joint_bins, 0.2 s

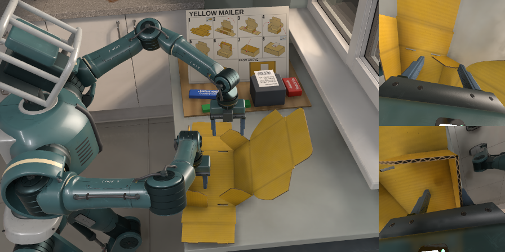R joints 97 16 -111 98 -86 64 -1, 423 0 15, 4 11 -99, -99 14 -2, 60. L joints 110 24 -123 75 -65 71 -55, 556 160 89, 3 -1 -100, 99 -12 3, 83. Torso joints 354. Base. Camera 385 -947 1056, 3 77 -64, 100 -8 -5

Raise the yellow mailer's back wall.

128 128 128 128 128 128 128 124 132 142 130 150 128 122 133 169 128 128 128 128
